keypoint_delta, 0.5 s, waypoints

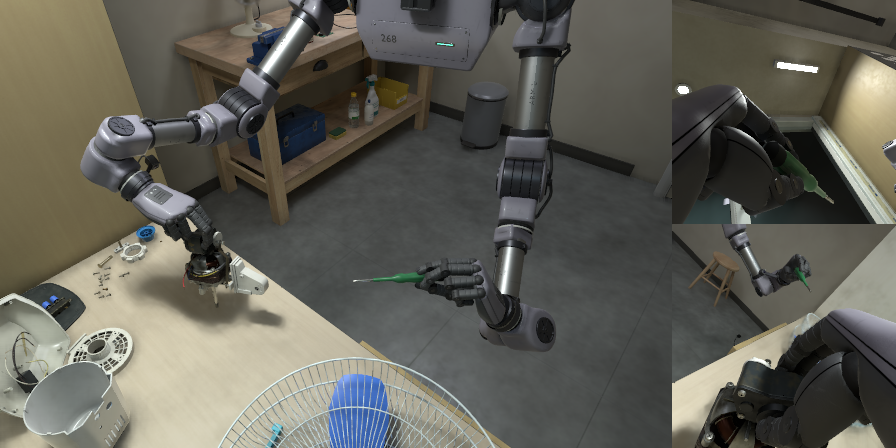R -300 584 654, 25 96 -12, 88 -28 -38, 37, tips 16 15 124, 22 66 126, 5 68 125, -12 43 55, -28 40 51. L 126 552 503, -100 -4 5, -4 100 -4, 2, tips 16 -33 124, 21 -58 126, 5 -42 119, -12 -43 56, -28 -41 50. Base. Camera 797, -3 65 76, 100 4 0

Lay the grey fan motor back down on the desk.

R480495521514496493486504503t502533491i500487496m499484493r500499501l500500500 L499499499500496500500505500t504482494i498519492m500499500r500500500l500500500 B501504520
